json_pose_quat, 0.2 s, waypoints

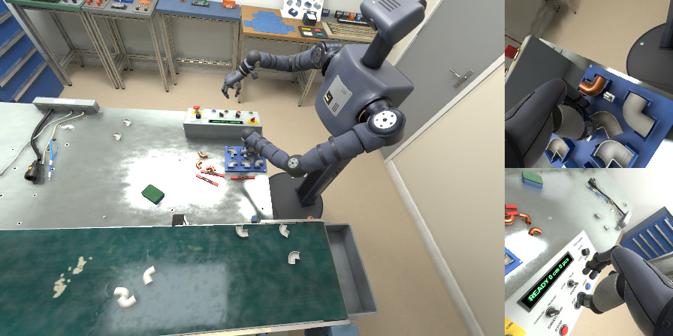R 462 -363 261, 0 0 -100, 100 0 0, 30, tips 15 24 124, 24 70 125, 6 69 125, -10 40 66, -22 39 59. L 394 -116 31, 15 17 -97, 59 77 23, 4, tips 15 -33 125, 15 -60 126, 6 -44 74, -10 -40 66, -21 -39 59. Base. Camera 694 583 1011, -24 -51 -83, -96 25 13
{"right": {"position": [0.462, -0.363, 0.261], "rotation": [0.002, -0.707, -0.707, 0.001], "gripper": 0.030, "thumb": [0.015, 0.024, 0.124], "index": [0.024, 0.070, 0.125], "middle": [0.006, 0.069, 0.125], "ring": [-0.010, 0.040, 0.066], "little": [-0.022, 0.039, 0.059]}, "left": {"position": [0.394, -0.116, 0.031], "rotation": [0.046, 0.320, 0.940, 0.106], "gripper": 0.004, "thumb": [0.015, -0.033, 0.125], "index": [0.015, -0.060, 0.126], "middle": [0.006, -0.044, 0.074], "ring": [-0.010, -0.040, 0.066], "little": [-0.021, -0.039, 0.059]}, "base": [0.000, 0.000, 0.000]}

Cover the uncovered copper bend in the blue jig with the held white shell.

{"right": {"gripper": 0.031, "middle": [0.006, 0.070, 0.125], "little": [-0.021, 0.039, 0.059]}, "left": {"position": [0.394, -0.116, 0.028], "rotation": [0.046, 0.320, 0.940, 0.105], "gripper": 0.000, "thumb": [0.015, -0.040, 0.125], "index": [0.016, -0.053, 0.126]}}
